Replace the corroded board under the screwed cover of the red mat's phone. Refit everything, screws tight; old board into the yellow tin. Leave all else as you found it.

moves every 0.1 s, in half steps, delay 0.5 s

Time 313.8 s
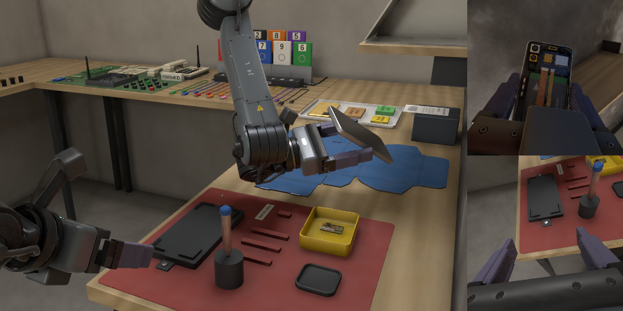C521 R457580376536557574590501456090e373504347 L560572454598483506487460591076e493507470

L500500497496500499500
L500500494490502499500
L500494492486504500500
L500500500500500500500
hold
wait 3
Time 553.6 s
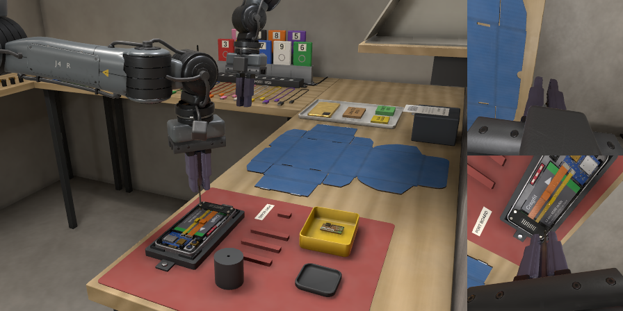C521 R480589437500600500403500476012e394523442 L503576529492599485410500544010e512470605

R499502501500610500500
R499502501500610500500
R499502501503610500500
R499502501501610499500
R499502501500608500500
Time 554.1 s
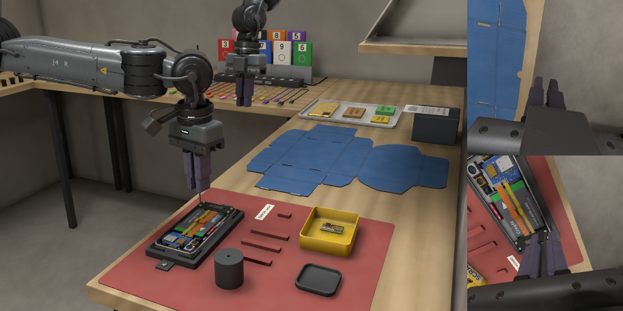C521 R480589437500600500431500573012e390522445 L503576529492599485410500544010e512470605

R500502500500608500500
R500502500501608501500
R500502500500608500500
R500502500500608500500e528502514
R500502500500608500500
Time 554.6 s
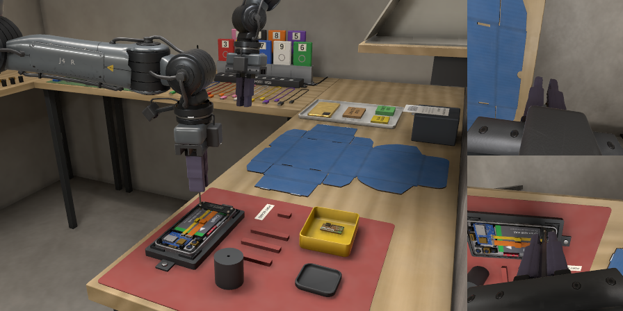C521 R479589438501600500529500596012e390522447 L503576529492599485410500544010e512470605

R500502500500608500500
R500502500500608500500
R500502500500608500500e527496527
R500502500500608500500e516496518
R500502500500608500500e506500508
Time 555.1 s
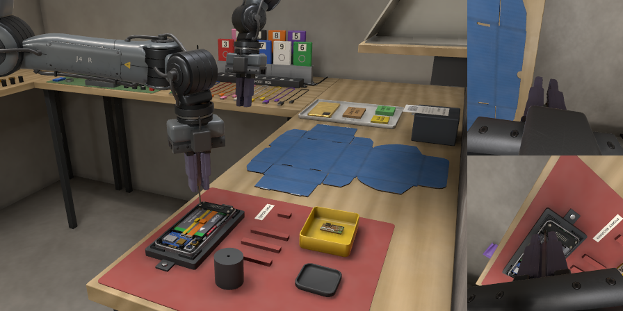C521 R480589438500600500597500522012e395523449 L503576529492599485410500544010e512470605

R499502499500608500500e501500504
R499502499500608500500e500500503
R499502499500606500500e499500501
R499502499500588500500e497502497
R499502499500564500500e497502494
